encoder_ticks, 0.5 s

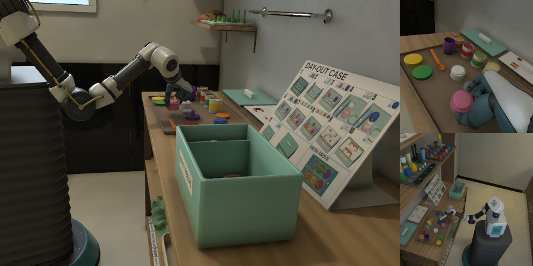R joints 31 5 101 29 -91 3, 566 -163 835, -8 34 -94, 97 23 0, 28, tips 14 17 124, 15 75 125, 7 43 63, -10 41 57, -22 41 52. Torso joints 274. Base. Camera 6 -1342 1186, 47 81 -34, 87 -49 4
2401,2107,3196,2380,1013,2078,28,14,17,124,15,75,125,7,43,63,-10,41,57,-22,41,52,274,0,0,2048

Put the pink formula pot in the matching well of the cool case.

2420,2283,3195,2440,1056,2253,13,15,35,121,17,58,122,7,45,63,-10,43,56,-21,41,51,274,0,0,2048
